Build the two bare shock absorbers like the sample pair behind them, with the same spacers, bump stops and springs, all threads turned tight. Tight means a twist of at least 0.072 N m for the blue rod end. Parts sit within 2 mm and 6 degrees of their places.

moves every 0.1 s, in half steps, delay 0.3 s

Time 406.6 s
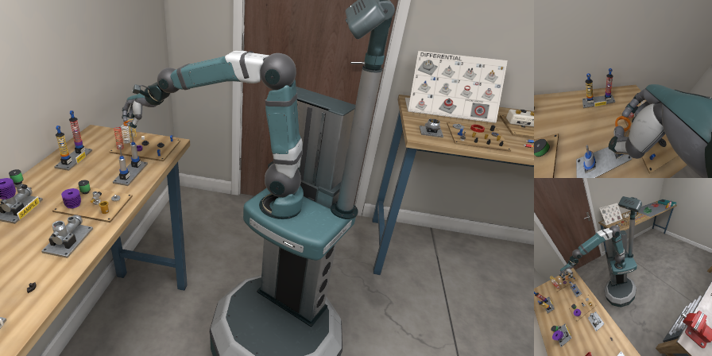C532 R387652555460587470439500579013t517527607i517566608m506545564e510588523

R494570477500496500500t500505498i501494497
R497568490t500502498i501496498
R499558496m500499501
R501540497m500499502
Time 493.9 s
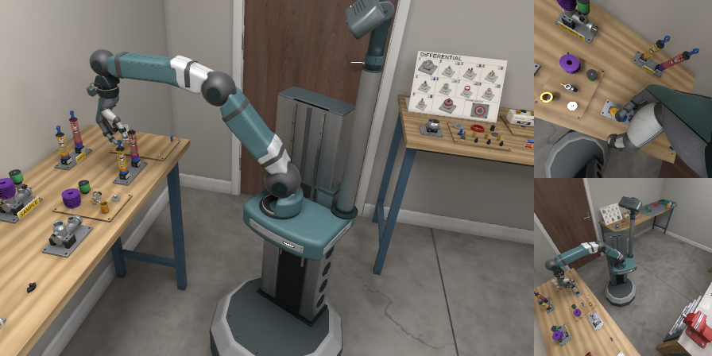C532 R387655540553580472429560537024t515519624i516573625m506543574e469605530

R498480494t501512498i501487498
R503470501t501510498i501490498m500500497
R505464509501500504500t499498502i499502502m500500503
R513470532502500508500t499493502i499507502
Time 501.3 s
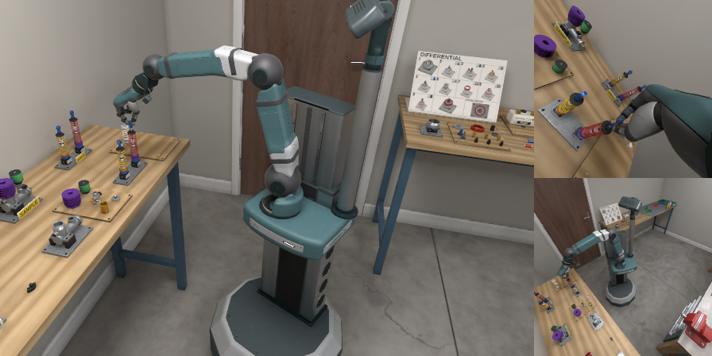C532 R390651563501598518400499510000t516540623i516557625m507544564e501589526

R502508499
hold
hold
Rt501505498i501495498
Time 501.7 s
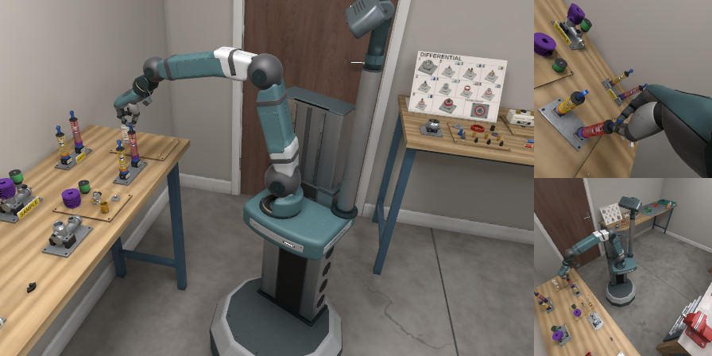C532 R390653564501598518400499510000t515540623i516557625m507544564e501589526

R499500498501500502500t501500500i500500501
R501500497501504508500t500498500i500502500
R506502498499508517500t500496500i499504500
R506502498499510523500t500487500i499511499m500500502
R508500498500510525500t500482501i499519500m500499505
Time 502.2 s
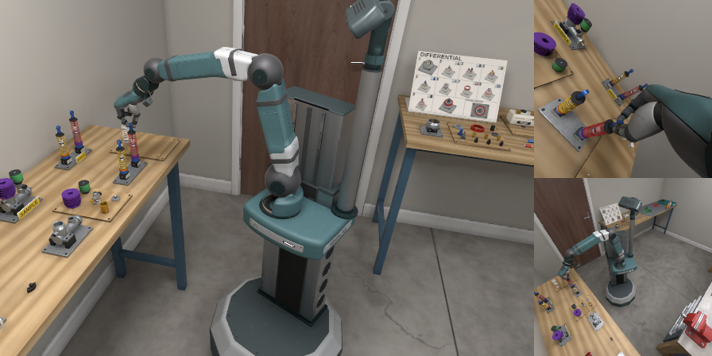C532 R390654563500598518401498510000t515539624i516558625m507544564e501589526

R508502498498510526500i500512501m500499504
R506504498499510528500m499499507
R506506498499508530500m499500506
R510508497497508530500
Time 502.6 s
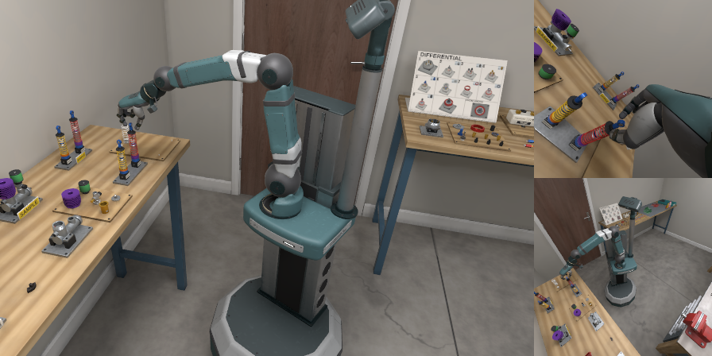C532 R390654563482597518404478519022t515523624i515575625m507543568e509588523

R510510497497508528500m500501502
R508510498496506527500
R508510498497506524500
R508508498498504520500
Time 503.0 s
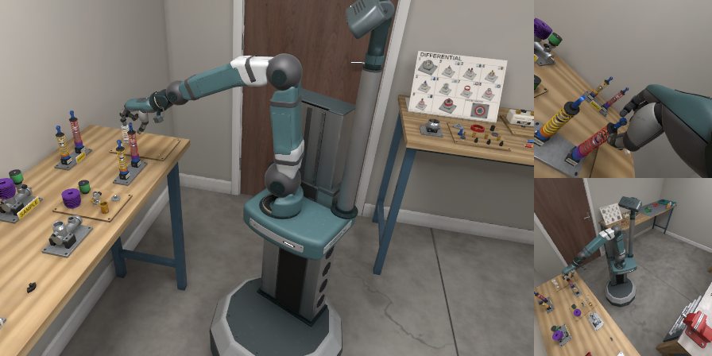C532 R391655562464591518412460525025t515520625i516575626m506543573e514587521

R512504504499504511500
R518502509499504504500
R520502508
R519500506500502500500
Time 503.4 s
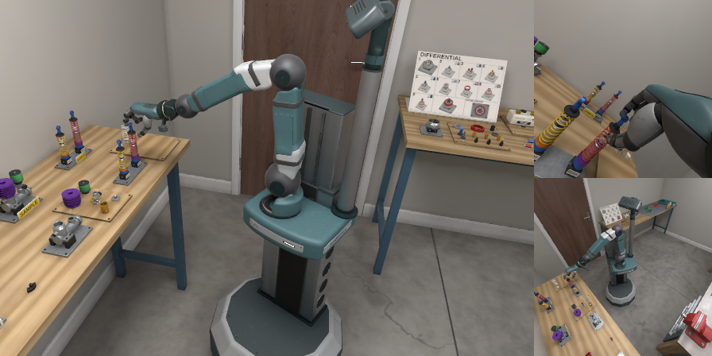C532 R393657562450585518420447529025t515520625i516575626m506544574e516587521

R519500500i499494499
R517500494i499492499
R511500488i500491499
R503500484499496498500i501493499
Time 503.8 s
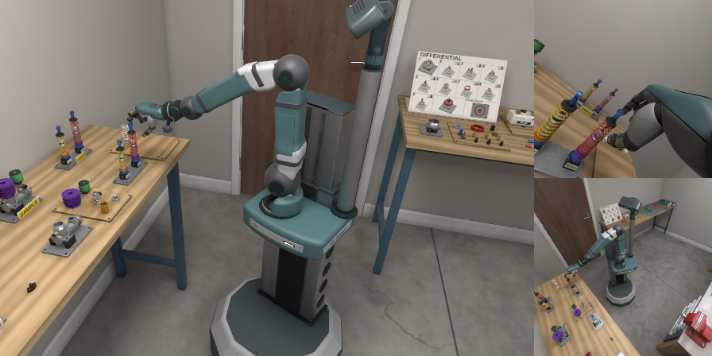C532 R396657564450584520422446531028t515520625i515580626m506544574e519587520

R497500484
R491500484500496500500
R486502488500496500500
R483502493i500501501
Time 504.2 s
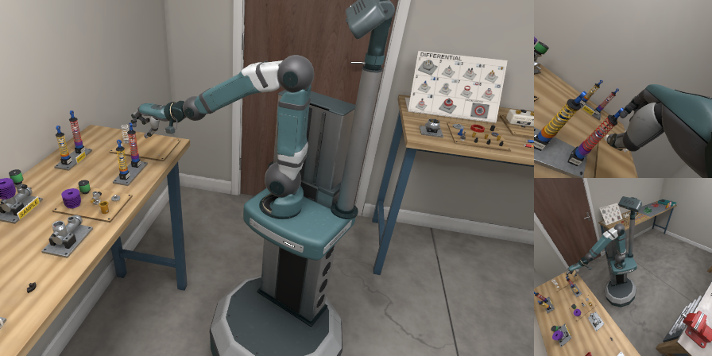C532 R398657561450584519421446530023t515520625i514571625m506544574e522587519

R483500499500498500500i500503501
R485500505i500505501
R489500510500500500500i500506501
R494500515500502500500i500506501
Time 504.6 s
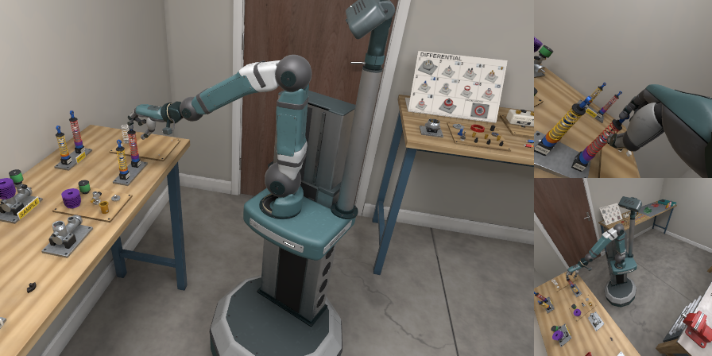C532 R395657559449584518420446528022t515520625i515569624m506544574e520587519

R503500516500504500500i499506501
R509500516
R515500514500504500500
R518498511
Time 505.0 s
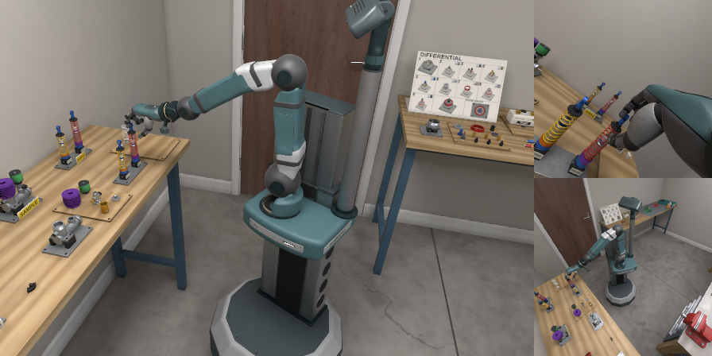C532 R393657561450584518421446529024t515520625i516573626m506544574e517587520

R520498502i499496499
R518500496i499493499
R513502489i500492499
R506502485500498500500i501492500
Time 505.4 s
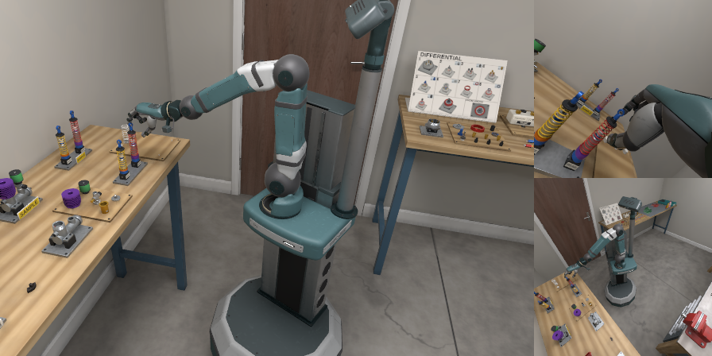C532 R396657563450584519421446530028t515520625i514581626m506544574e520587519

R499500484500496500500i502493500
R492500484500496500500
R484502484500496500500
R482502489500496500500i501500500
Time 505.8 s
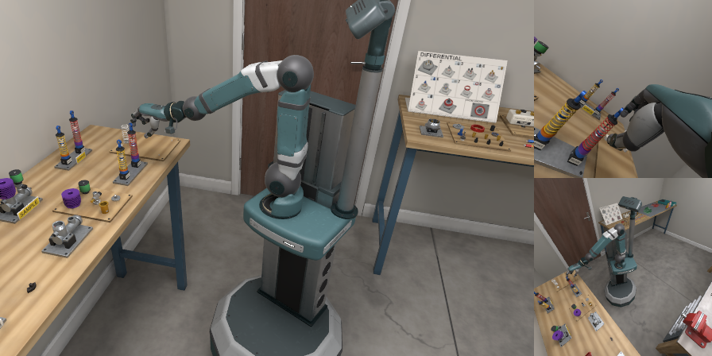C532 R398657562450584519421446530025t515520625i514575625m506544574e521587519

R482500497i500502500
R484500503i500504500
R488500508500500500500
R494500515500502500500i499505501
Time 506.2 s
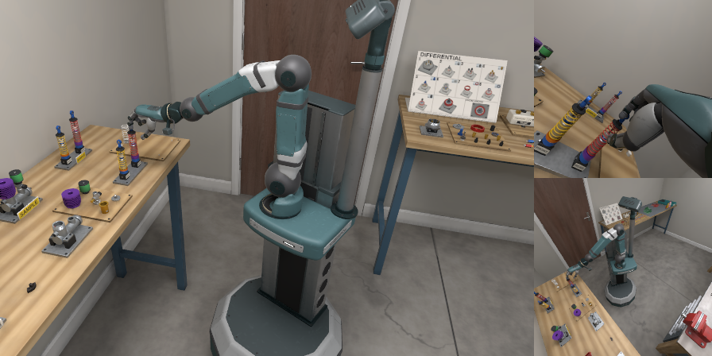C532 R395657559449584518421446528022t515520625i516569625m506544574e520587519

R503500516500504500500i499505501
R509500516i499505501
R513500515500504500500i499503500
R518500511
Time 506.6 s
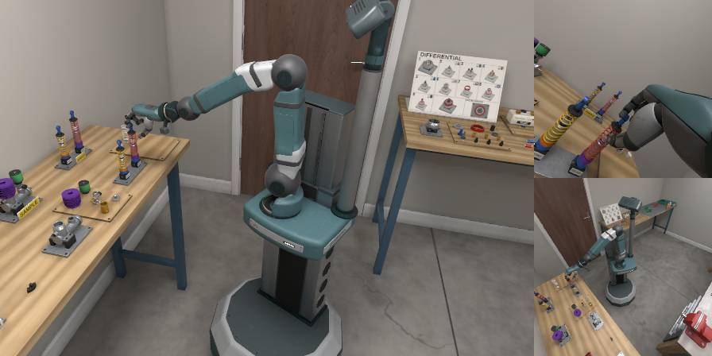C532 R393657561449584518421446529023t515520625i516572625m506544574e517587520

R520500504
R520500498i499494499
R514500491i500492499
R508500487500498500500i501491499
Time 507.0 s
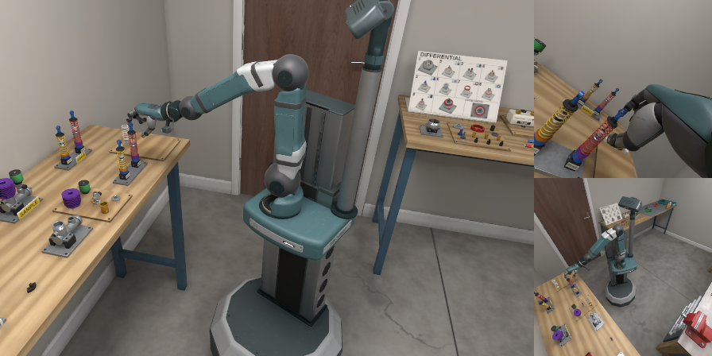C532 R396657563450584519421446530028t515520625i515581626m506544574e518587520

R499500484500496500500i501493499
R492500484500496500500i501495500
R487502485500496500500
R484502489500496500500i501500501
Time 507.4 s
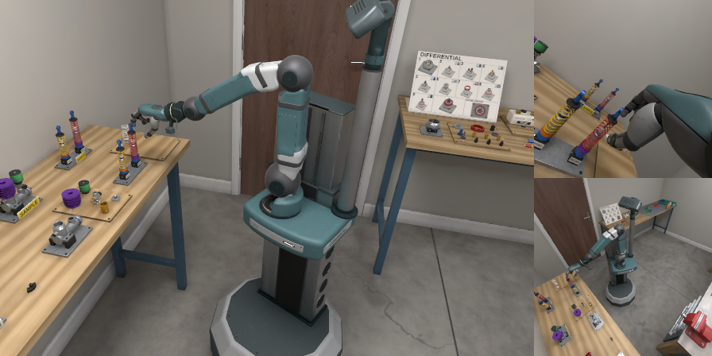C532 R398657562450584519421446530025t515520625i514574625m506544574e521587519

R482500495i500502501
R484500501i500504501
Ri499506501
hold
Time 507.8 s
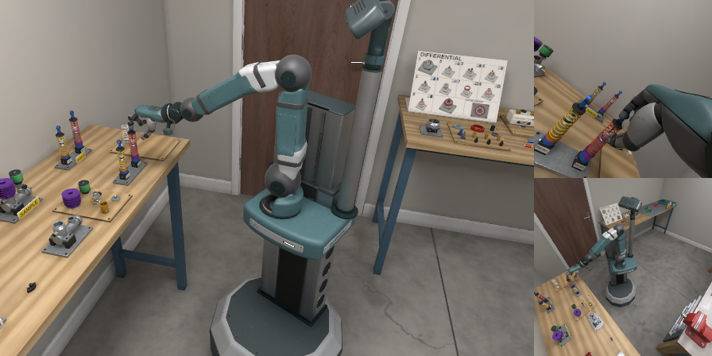C532 R395657559449584518421446528022t515520625i516569625m506544574e520587519

Ri499504500
Ri499504500
hold
Ri499504500
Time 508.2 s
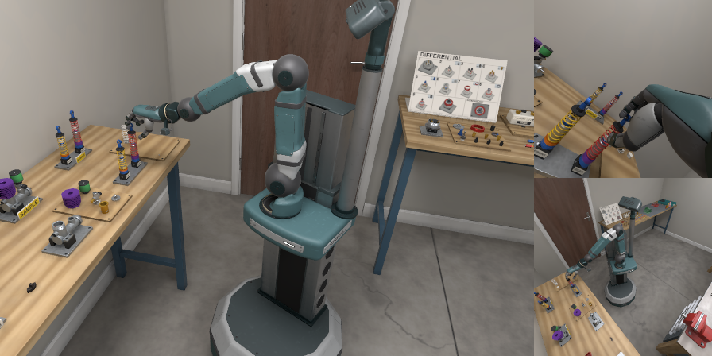C532 R394657559449584518420446528023t515520625i515572626m506544574e518587520

hold
R499500504i500503500
R497500509500502500500
R498500513
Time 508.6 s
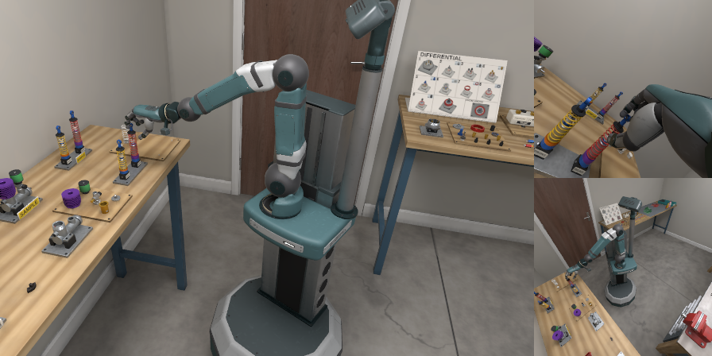C532 R394657559449584518420446528024t515520625i515574625m506544574e518587520

R503500516500504500500
R509500516i499501500
R514500512500504500500
R517500507i499497500
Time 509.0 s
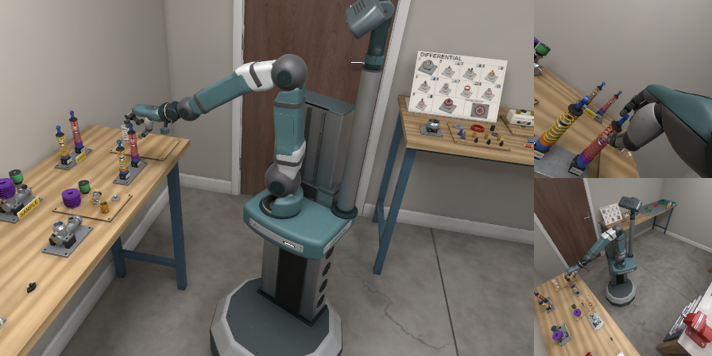C532 R393657561449584518421446529025t515520625i516576625m506544574e517587520

R520500502i499494499
R518500496i500492499
R513502489i501491499
R505502484500498500500i501493500
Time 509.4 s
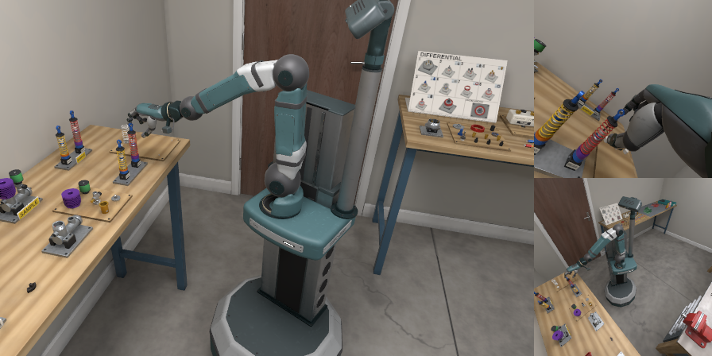C532 R396657563450584519421446530028t515520625i514581626m506544574e519587520

R496500482500496500500i501495500
R491500484500496500500i501497500
R485502486500496500500
R483502493i501501500
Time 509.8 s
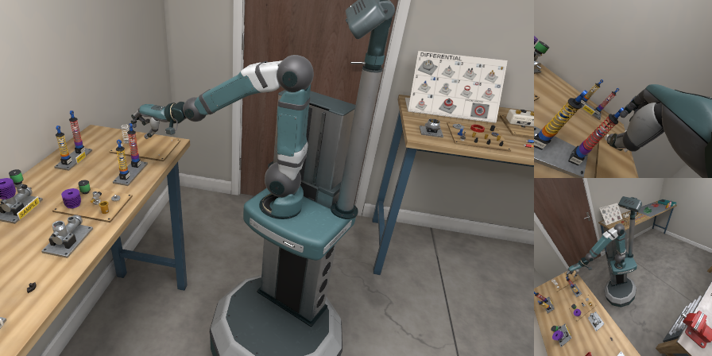C532 R398658561449584519421446530024t515520625i514573625m506544574e521587519

R483500499
R484500503i500504501
R490500508i499505501
R496500512500502500500i499504501
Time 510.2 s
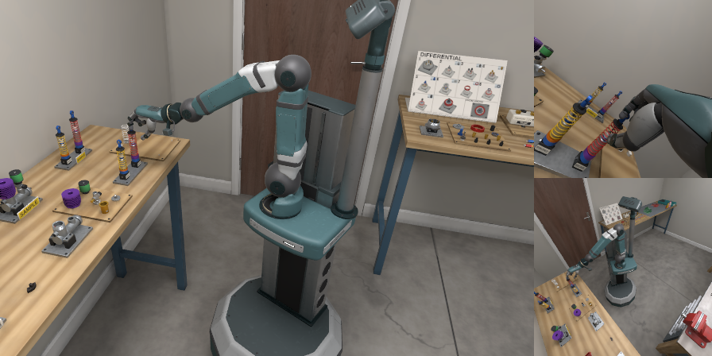C532 R395658559449584518421446528022t515520625i516569624m506544574e519587520

R503500516500504500500i499504501
R508500516i499504500
R513500515500504500500
R516498511
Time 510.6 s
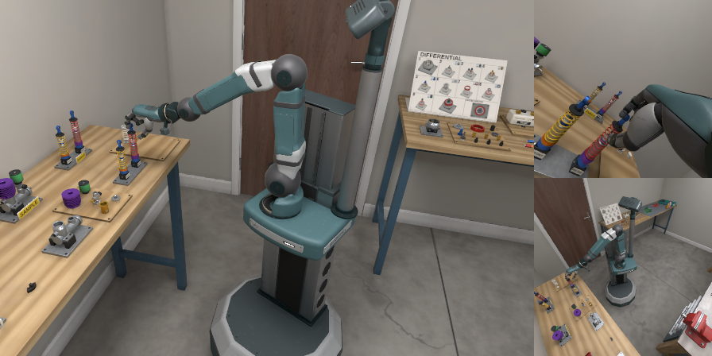C532 R393658561449584518421446529024t515520625i516573626m506544574e517587520

R513498506i498496500
Ri499493500
Ri500490499
Ri500489499
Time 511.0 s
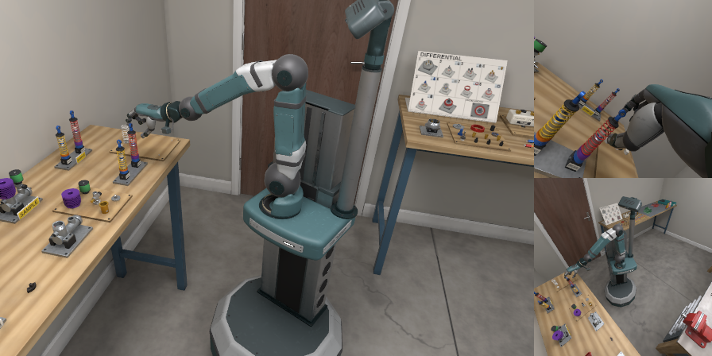C532 R395658563450584519421446530028t515520625i515582626m506544574e518587520

Ri501488499
Ri501488499
R504494501501500496500i501487498
R506484504503498491500i501486498
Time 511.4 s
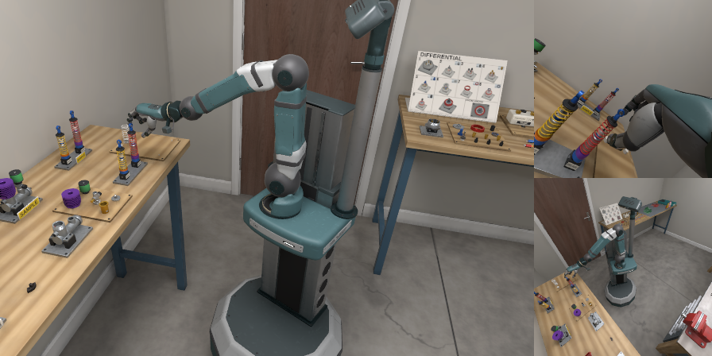C532 R395658563450584519421446530028t515520625i514581626m506544574e518587520

R506472504510492478500i502487498
R504464501518484458500i502488498
R501466497524474444500i501496500
R497476499523466436500i499505501
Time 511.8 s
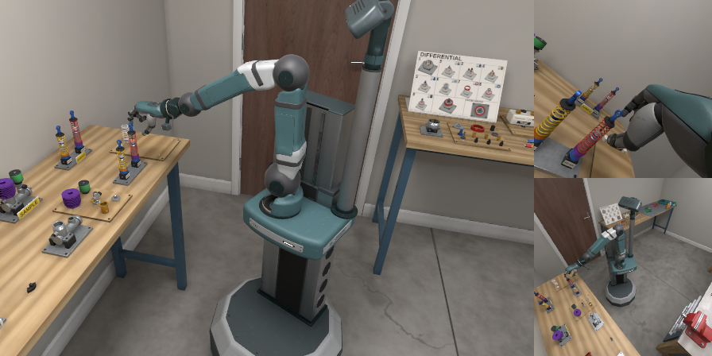C532 R396654564457588521416452527023t515520625i515571624m506544574e520587519

R497482499521460434500i499508502
R496484499517456436500
R494486500514452439500
R492490501510448440500
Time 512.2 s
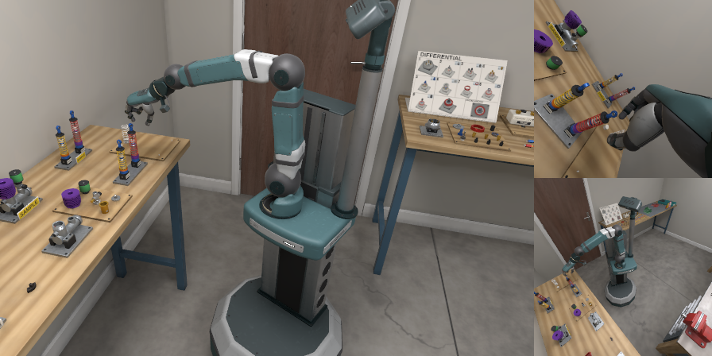C532 R397649564488595530401487503022t515520625i515569625m506544574e516587521

R491492499506446441500
R489492499500444443500
R489498499498446448500
R487510500493450454500
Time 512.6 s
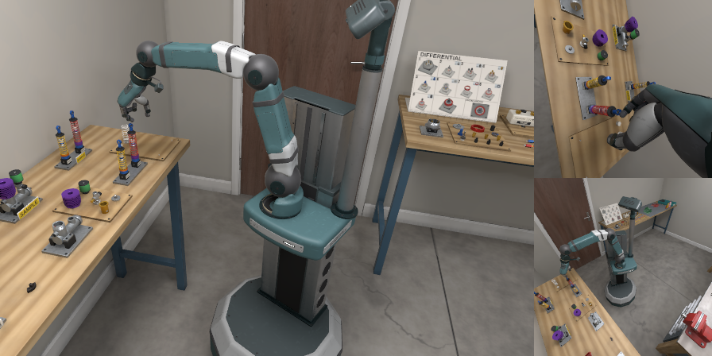C532 R397646565518589541412533467024t515520625i515574626m506544574e498590527

R492520501493464465500
R496528501496480480500
R498522501498492492500
R494510500
